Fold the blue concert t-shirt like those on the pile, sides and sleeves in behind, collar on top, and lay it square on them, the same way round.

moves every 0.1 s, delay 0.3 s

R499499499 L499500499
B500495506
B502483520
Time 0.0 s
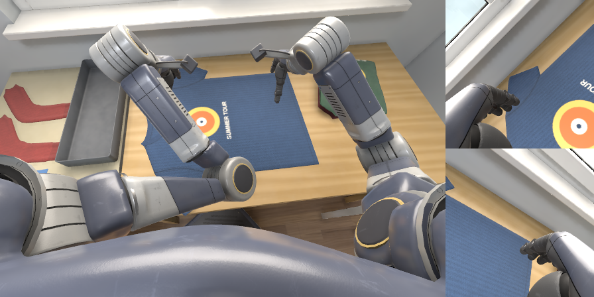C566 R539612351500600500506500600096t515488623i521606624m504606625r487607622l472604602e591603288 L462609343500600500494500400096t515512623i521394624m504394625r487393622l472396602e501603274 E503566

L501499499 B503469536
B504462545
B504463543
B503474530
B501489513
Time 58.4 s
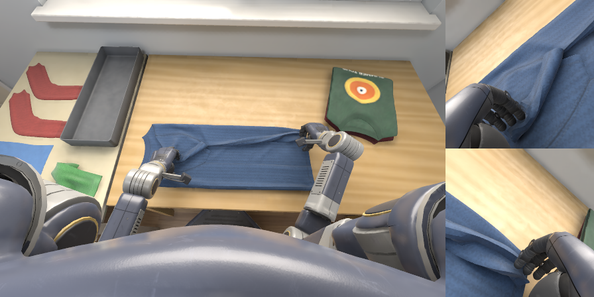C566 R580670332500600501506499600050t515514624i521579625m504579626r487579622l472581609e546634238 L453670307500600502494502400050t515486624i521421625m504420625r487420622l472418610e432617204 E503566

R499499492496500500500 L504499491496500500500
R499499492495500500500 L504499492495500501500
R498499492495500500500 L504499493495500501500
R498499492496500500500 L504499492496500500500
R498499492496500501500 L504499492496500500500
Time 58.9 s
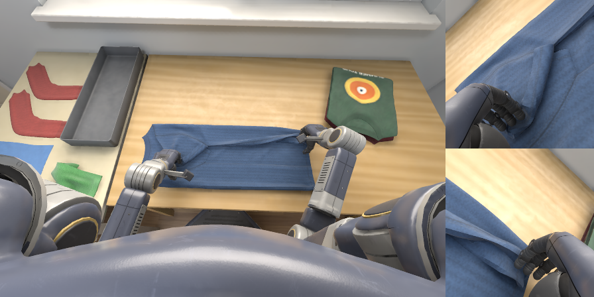C566 R579670328499600490506510599050t515514624i521579625m504579626r487579622l472581609e549634239 L455670303499600490494490401050t515486624i521421625m504420625r487420622l472418610e432619207 E503566

R499499492495500501500 L504499492495500500500
R499499492495500500500 L504499492495500500500
R498499491497500500500 L504499492
R498499490 L504499492499500500500
R499499489499500500500 L504499492499501500500
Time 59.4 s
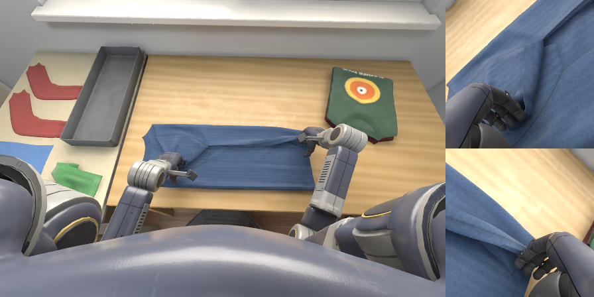C566 R579670324499598482506518598050t515514624i521579625m504579626r487579622l472581609e551634239 L457669299498598482494482402050t515486624i521421625m504420625r487420622l472418610e432620208 E503566

R499500489498500500500 L503499491498500500500
R499500490 L503499491
R499499490499500500500 L504499492499500500500
R499499490 L504499492
R499499490499500500500 L503499493499500500500e494497498
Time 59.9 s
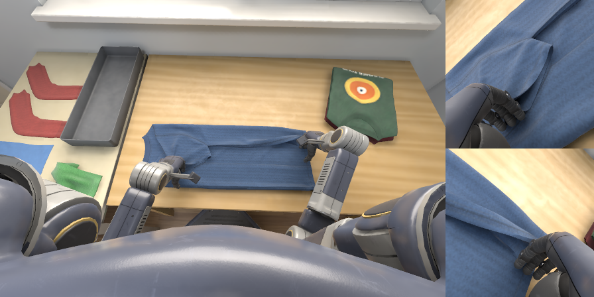C566 R578670319499597478506523597050t515514624i521579625m504579626r487579622l472581609e547634238 L459669294498597478494477403050t515486624i521421625m504420625r487420622l472418610e432619207 E503566

L502499495e495499500
hold
hold
hold
R500500499
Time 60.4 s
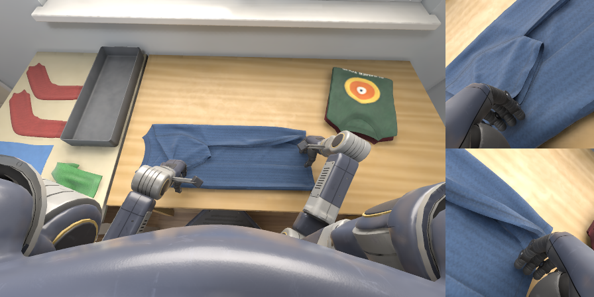C566 R577669314498597476506524597050t515514624i521579625m504579626r487579622l472581609e543633237 L461668291498597476494476403050t515486624i521421625m504420625r487420622l472418610e430618206 E503566

hold
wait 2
R500491499502497500500 L499491500502500500500
R500482499503495500500 L499482500503500500500
R501477499504494501500 L499476501505500500500
R502474500505493501500 L499473503506500500500
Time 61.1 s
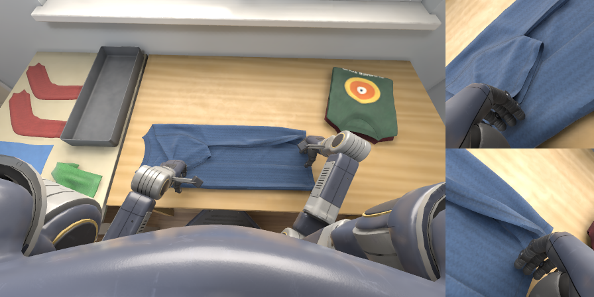C566 R577669314499597476505524597050t515514624i521579625m504579626r487579622l472581609e543633237 L460668291498597476494476403050t515486624i521421625m504420625r487420622l472418610e430618206 E503566

R503472500506491501500 L499471506506500500500
R503472501507491501500 L499471508506500499500
R504474503507491501500 L499472510506500499500
R504475504506491501500 L499474511506500500500
R504478504505491501500 L499477513506500500500
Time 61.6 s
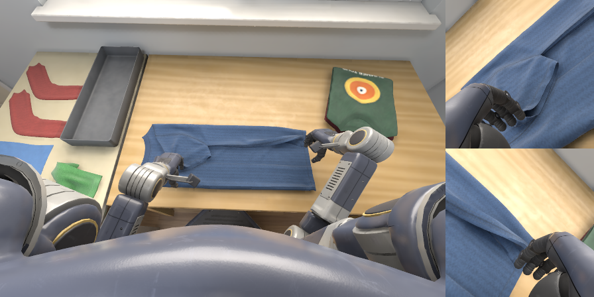C566 R578656315500599486491514599050t515514624i521579625m504579626r487579622l472581609e546634238 L460654293499599486494486401050t515486624i521421625m504420625r487420622l472418610e429617204 E503566

R505481504506492501500e520499503 L499480514506500500500
R505484504505493501500e518499502 L499484513505500500500
R504488502504495501500e514499502 L499488511504500500500
R501493502502497500500e507500502 L499494506
R500497500e502500501 L500498501
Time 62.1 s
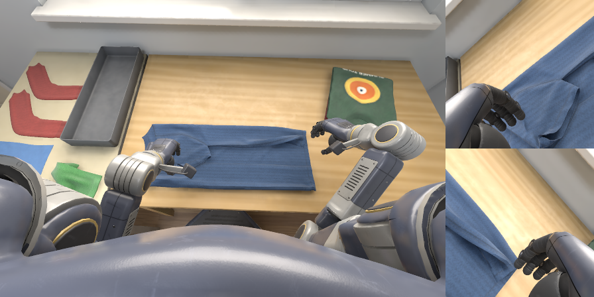C566 R581644318500600497475503597050t515514624i521579625m504579626r487579622l472581609e555634241 L460641301499600497494497400050t515486624i521421625m504420625r487420622l472418610e431621209 E503566

hold
hold
hold
hold
R494502507499500500500
R488505514498500499500
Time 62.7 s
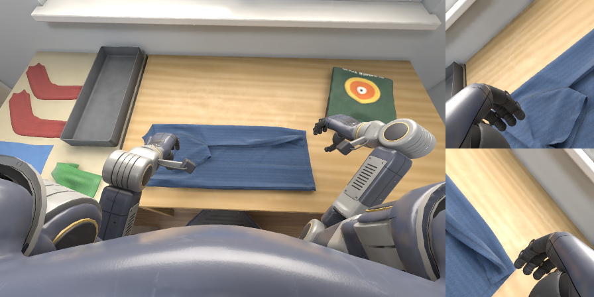C566 R581641318500600500472500596050t515514624i521579625m504579626r487579622l472581609e559633242 L459639303499600500494500400050t515486624i521421625m504420625r487420622l472418610e433623213 E503566

R486507518497500499500
R485508519496500499500
R484511519495500499500
R484514518495500498500
R485517516496500498500
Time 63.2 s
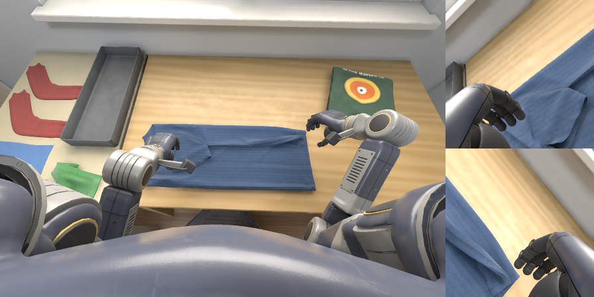C566 R577644325501600496472504596050t515514624i521579625m504579626r487579622l472581609e562633243 L460639303499600500494500400050t515486624i521421625m504420625r487420622l472418610e433623213 E503566

R487520514496500498500
R489522511495500499500
R491523509495500499500
R493524506496500498500
R495523503496500498500
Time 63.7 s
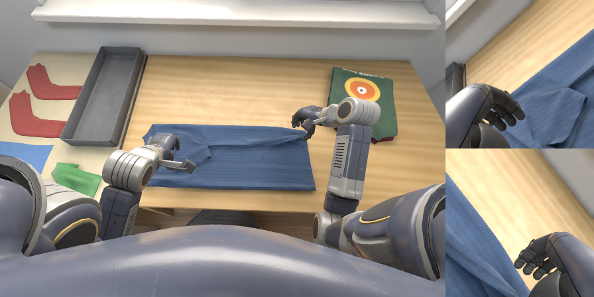C566 R569653334504599486472515595050t515514624i521579625m504579626r487579622l472581609e568632248 L460639303499600500494500400050t515486624i521421625m504420625r487420622l472418610e433623213 E503566

R496521500497500499500e502500500
R498518499498500499500
R501511495
R502504491
R503500489500500500500
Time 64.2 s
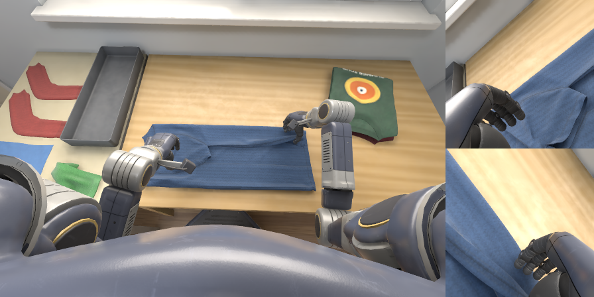C566 R566666336507597478472523593050t515514624i521579625m504579626r487579622l472581609e570631250 L460639303499600500494500400050t515486624i521421625m504420625r487420622l472418610e433623213 E503566

R502500489
R502500490
R503500490
R503500489
R503501489
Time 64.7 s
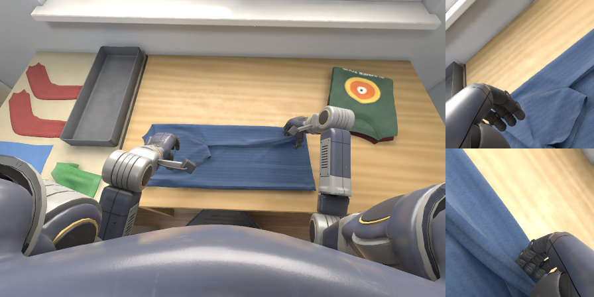C566 R567668331507597477472524593050t515514624i521579625m504579626r487579622l472581609e565632246 L460639303499600500494500400050t515486624i521421625m504420625r487420622l472418610e433623213 E503566

R503500489
R503500488
R503500487
R504500487
R504500488
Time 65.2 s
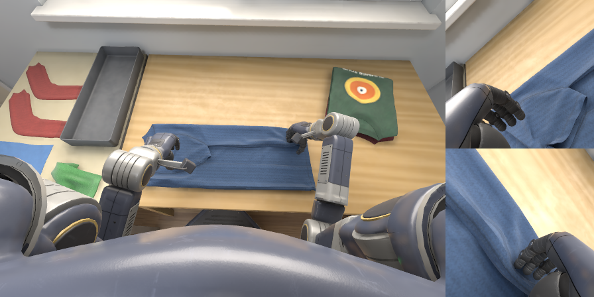C566 R569668326507597477472524593050t515514624i521579625m504579626r487579622l472581609e560633243 L459639303499600500494500400050t515486624i521421625m504420625r487420622l472418610e433623213 E503566

R504500488
R504500488
R504499487
R503500487
R504500488
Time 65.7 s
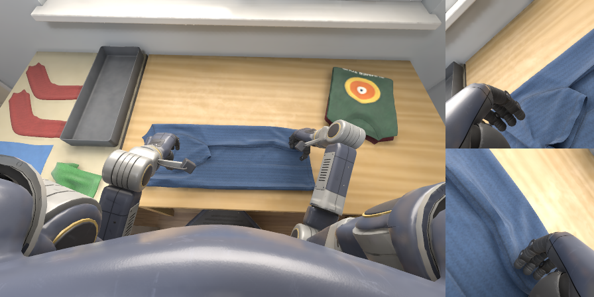C566 R571669319507597477472524593050t515514624i521579625m504579626r487579622l472581609e551634239 L460639303499600500494500400050t515486624i521421625m504420625r487420622l472418610e433623213 E503566

R504500488
R504500488
R504500488
R503499488
R503492490501499501500
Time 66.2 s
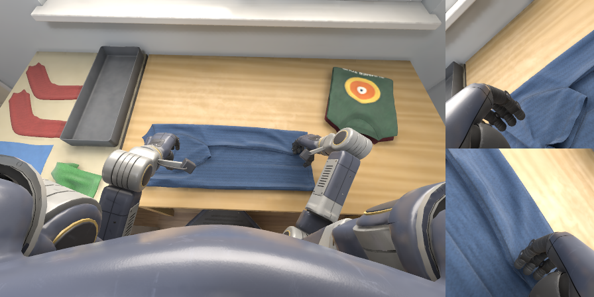C566 R573669313507597477472524593050t515514624i521579625m504579626r487579622l472581609e545633238 L460639303499600500494500400050t515486624i521421625m504420625r487420622l472418610e433623213 E503566

R502484493502499501500
R503477496504498501500
R503472498504498501500
R503469500504498502500
R503468503504497502500
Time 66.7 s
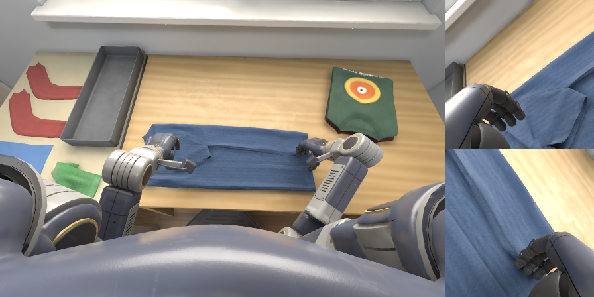C566 R575664308506598479471522593050t515514624i521579625m504579626r487579622l472581609e541633237 L460639303499600500494500400050t515486624i521421625m504420625r487420622l472418610e433623213 E503566

R504468506505497502500
R503468509504497502500
R503472510503498501500
R502477509503498501500
R501487505e516498502
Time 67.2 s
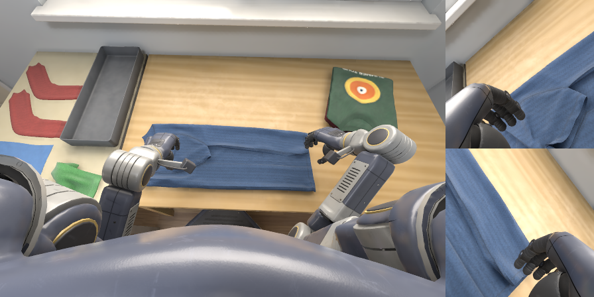C566 R577647311504599488466512593050t515514624i521579625m504579626r487579622l472581609e550634240 L460639303499600500494500400050t515486624i521421625m504420625r487420622l472418610e433623213 E503566

Re506499499
hold
hold
B500500501
B500498510
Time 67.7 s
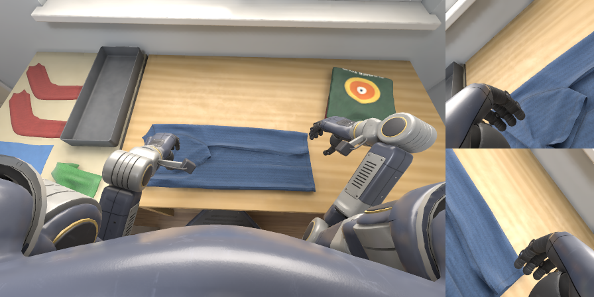C566 R577639314503600491463509593050t515514624i521579625m504579626r487579622l472581609e562633243 L459639303499600500494500400050t515486624i521421625m504420625r487420622l472418610e433623213 E503566

B500494527
B499491544
B499489555
B499488559
B500489555
B500491544
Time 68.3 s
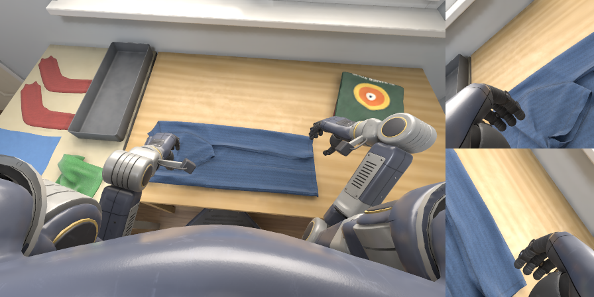C566 R577640314503600491463509593050t515514624i521579625m504579626r487579622l472581609e562633244 L460639303499600500494500400050t515486624i521421625m504420625r487420622l472418610e434623211 E503566

B500495528
hold
hold
hold
hold
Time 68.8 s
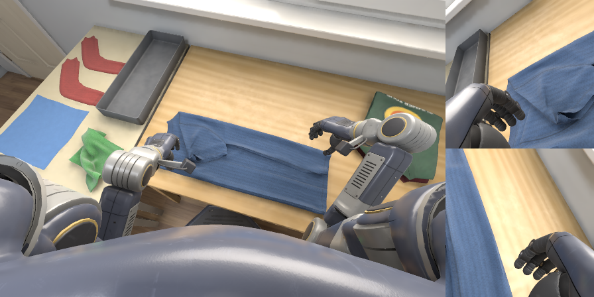C566 R577640314503600491463509593050t515514624i521579625m504579626r487579622l472581609e561633242 L459639303499600500494500400050t515486624i521421625m504420625r487420622l472418610e432623213 E503566

hold
hold
R500500500500498500500
R500501503501493499500
R500503507502486499500e517497502
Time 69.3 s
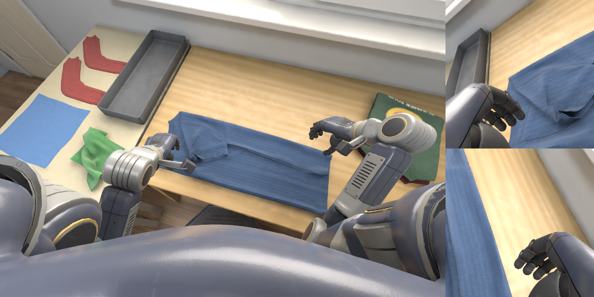C566 R577640314503600491463509593050t515514624i521579625m504579626r487579622l472581609e561633243 L460639303499600500494500400050t515486624i521421625m504420625r487420622l472418610e433623213 E503566

R502506510502479499500e528494501
R505509510502473499500e535491501
R508512507502469500500e540487499
R512515501502469501500e543483495
R516516495501472502500e542480491
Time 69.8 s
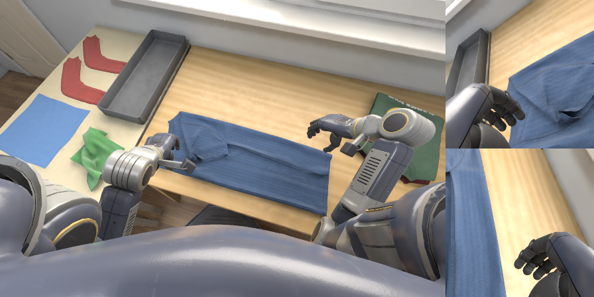C566 R578641317506600494446508583050t515514624i521579625m504579626r487579622l472581609e569632243 L460639303499600500494500400050t515486624i521421625m504420625r487420622l472418610e433623213 E503566

R520516489500477504500e539478489
R522515486500482504500e533478487
R520512485500487504500e526481488
R515508488500492503500e518486491
R509504493500497502500e510492495
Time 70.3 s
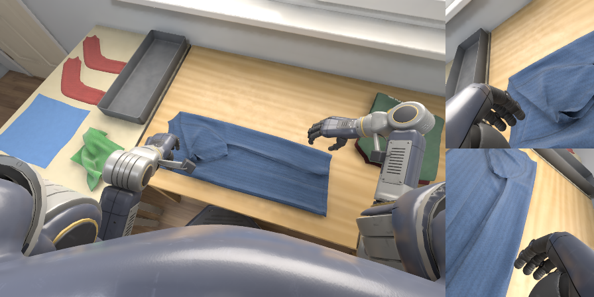C566 R587651316504600499409504541050t515514624i521579625m504579626r487579622l472581609e594620239 L459639303499600500494500400050t515486624i521421625m504420625r487420622l472418610e433623213 E503566

Re503497498
hold
R499499499
hold
hold
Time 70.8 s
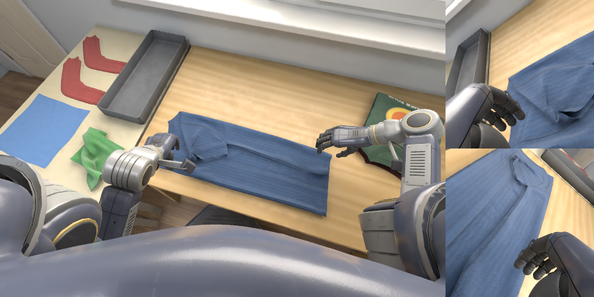C566 R592654313500600500405500532050t515514624i521579625m504579626r487579622l472581609e599615236 L459639303499600500494500400050t515486624i521421625m504420625r487420622l472418610e433623213 E503566

hold
R498499499
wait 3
L501500499
L506501501500502499500
L515503503500505497500
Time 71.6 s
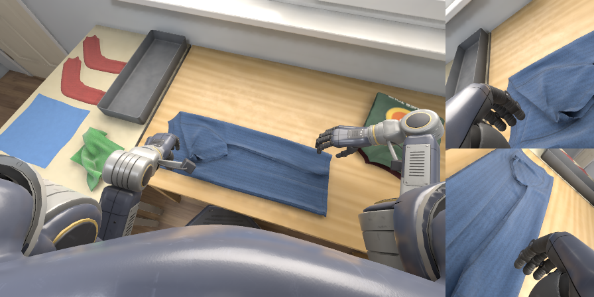C566 R592654312500600500405500532050t515514624i521579625m504579626r487579622l472581609e599616236 L459639303499600500494500400050t515486624i521421625m504420625r487420622l472418610e433623213 E503566

L526504505500509495500
L537504506501512493500
L548504506501515491500
L557503504500518490500e508511524
L565501501500521490500e510512529
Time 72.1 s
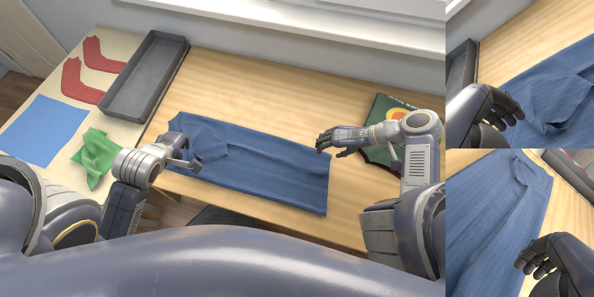C566 R592654312500600500405500532050t515514624i521579625m504579626r487579622l472581609e599616236 L469640305505600499484500401050t515486624i521421625m504420625r487420622l472418610e433625216 E503566

L572499496501524489500e509511533
L578497489502526489500e510510536
L580495482502528490500
L580493474502530491500
L577493467502531492500
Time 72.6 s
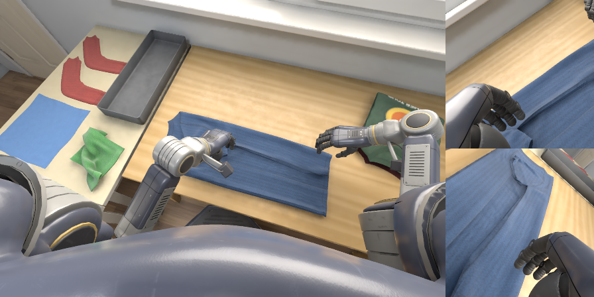C566 R592654312500600500405500532050t515514624i521579625m504579626r487579622l472581609e599616236 L505641305522597495448507415050t515486624i521421625m504420625r487420622l472418610e436631231 E503566

L572494461503531493500e520499545
L564496457503530495500e521496546
L555500456504528497500e523492545
L547504456505527499500e525488543
L538509460505525501500e526484542
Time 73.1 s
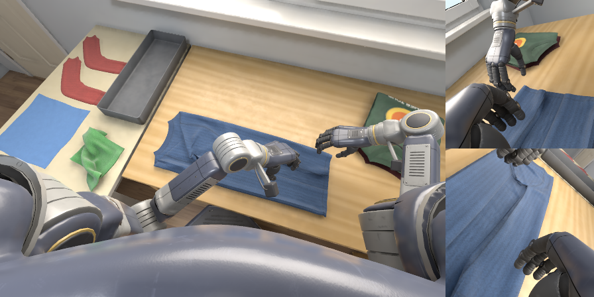C566 R592654312500600500405500532050t515514624i521579625m504579626r487579622l472581609e599616236 L547638288528595484412519457050t515486624i521421625m504420625r487420622l472418610e446634255 E503566

L530512466506523503500e526481539
L523514474506520504500e526478535
L518515482506516505500e525477532
L515515489507513505500e523476528
L512514497507511504500e521475524
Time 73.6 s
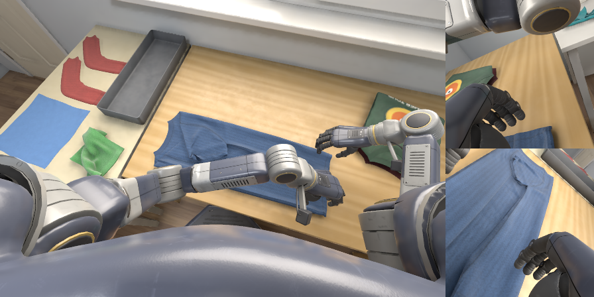C566 R592654312500600500405500532050t515514624i521579625m504579626r487579622l472581609e599616236 L568643267516597482402517504050t515486624i521421625m504420625r487420622l472418610e460626279 E503566

L509513502507508504500e519476520
L507510506507506504500e517478517
L506507508506504503500e514481513
L505505508505503502500e511484510
L504504507504502502500e509487507
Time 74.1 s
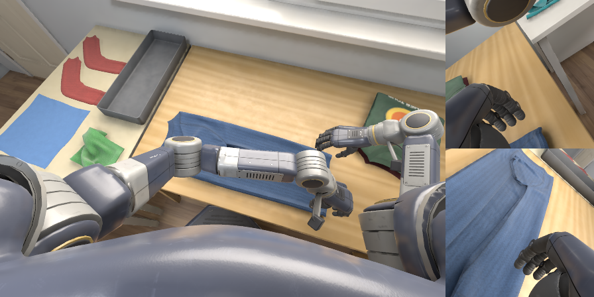C566 R592654312500600500405500532050t515514624i521579625m504579626r487579622l472581609e599616236 L575651265504600493404505527050t515486624i521421625m504420625r487420622l472418610e472613293 E503566

L502502505502501501500e506492504
L500500502e502496502
hold
L499499500
hold
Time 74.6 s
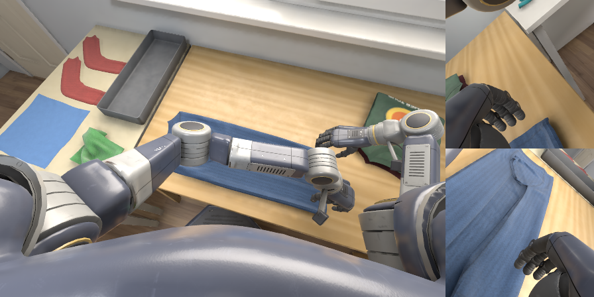C566 R592654312500600500405500532050t515514624i521579625m504579626r487579622l472581609e598616236 L578654269500600499405500531050t515486624i521421625m504420625r487420622l472418610e478605298 E503566

hold
R499503500i500501500m500501500r500501500 L499503499
R499507500t500499500l500501500 L499507499t500501500i500499500m500499500r500499500l500499500
R499510500501499500500 L499510499
R500511500t500499500i500501500m500501500r500501500l500502500 L500512499r500498500l500499500
R501513500t500499500 L500514499501500499500t500501500i500499500
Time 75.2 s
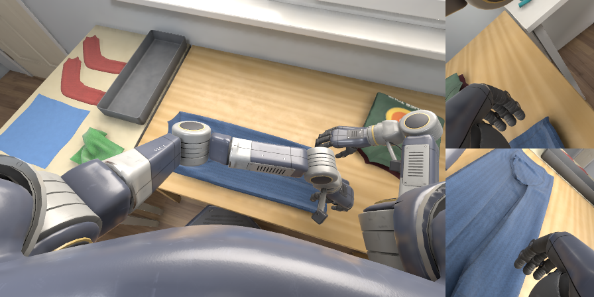C566 R592655312500600500405500532050t515514624i521579625m504580626r487580622l472581609e598616236 L578655270500600499405500531050t515486624i521421625m504420625r487420622l472418610e478605298 E503566

R500514501t500499500i500502500m500501500r500502500 L499514499t500501500i500499500m500499500l500499500
R499514501t500499500 L499515499
R500515501t500498500m500501500l501501500 L500515499t500502500i500499500m500499500r500499500l501498500
R500515500500500501500m500501500 L500515499500500499500i500499500m500499500
R500514500i500501500m500502500r500501500 L499514500i500498500m500499500r500499500
